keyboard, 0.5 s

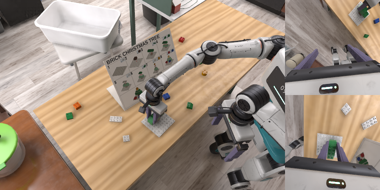R 46 941 519, 0 100 0, -72 0 69, 31. L 281 712 307, 0 100 0, -13 0 99, 128. Base. Camera 1001, 0 82 58, 100 0 0

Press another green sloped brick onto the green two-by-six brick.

R> r3 z23
